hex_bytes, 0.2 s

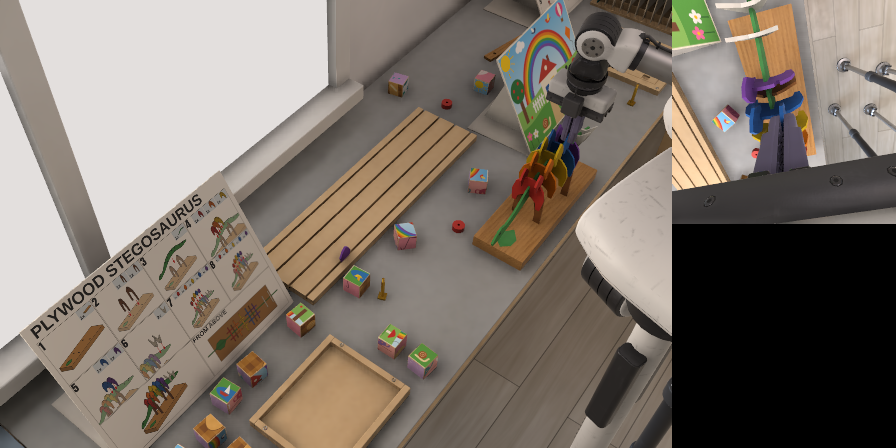R 437 1034 1124, 0 100 0, 79 0 -62, 3. Base. Camera 1232, -1 75 66, 100 1 0

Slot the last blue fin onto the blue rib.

8097F7846800800800FFF800800800
